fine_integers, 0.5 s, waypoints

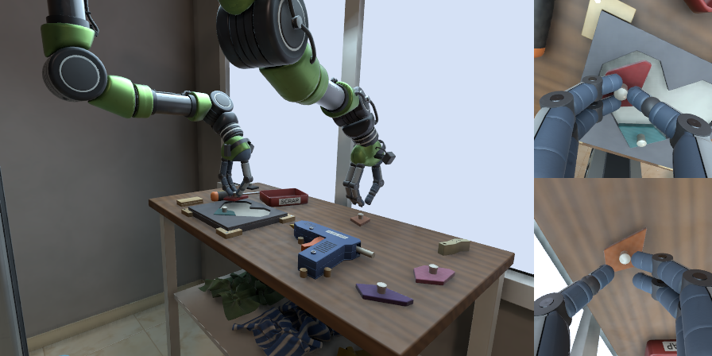R 635 -103 60, -3 1 -100, -98 21 3, 17, tips 0 -17 145, 12 16 146, -12 16 146. L 432 177 57, -1 2 -100, 30 -95 -3, 4, tips 0 12 145, 12 -9 147, -12 -9 147. Base. Camera -35 -545 261, 62 76 -19, 78 -63 1
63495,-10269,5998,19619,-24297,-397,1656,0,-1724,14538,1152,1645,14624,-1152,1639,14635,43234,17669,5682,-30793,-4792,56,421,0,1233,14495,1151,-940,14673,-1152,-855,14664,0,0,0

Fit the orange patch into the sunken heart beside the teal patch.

63638,-10226,5907,19618,-24326,-333,1674,0,-1749,14546,1152,1657,14619,-1151,1589,14629,43201,17645,5445,-30822,-4925,76,0,0,895,14363,1152,-590,14528,-1152,-611,14497,8,6,1
